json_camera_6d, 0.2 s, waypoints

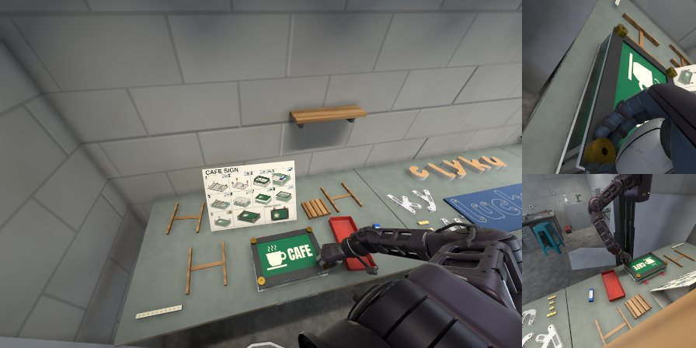R 246 343 684, 0 74 67, -100 -3 3, 21, tips 13 21 105, 20 55 105, 5 56 106, -8 33 56, -18 33 50. Base. Head -28 42. Camera 1607, 0 -74 -67
{"arm": {"position": [0.246, 0.343, 0.684], "rotation": [-0.038, 0.667, -0.744, -0.999, -0.027, 0.027], "gripper": 0.021, "thumb": [0.013, 0.021, 0.105], "index": [0.020, 0.055, 0.105], "middle": [0.005, 0.056, 0.106], "ring": [-0.008, 0.033, 0.056], "little": [-0.018, 0.033, 0.050]}, "base": [0.000, 0.000, 0.000], "head": [-0.484, 0.732]}

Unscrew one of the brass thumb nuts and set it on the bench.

{"arm": {"position": [0.246, 0.343, 0.683], "rotation": [-0.003, 0.668, -0.744, -1.000, -0.004, 0.001], "gripper": 0.007, "thumb": [0.013, 0.027, 0.104], "index": [0.019, 0.053, 0.104], "middle": [0.005, 0.054, 0.105], "ring": [-0.008, 0.033, 0.055], "little": [-0.017, 0.033, 0.049]}, "base": [0.000, 0.000, 0.000], "head": [-0.483, 0.733]}
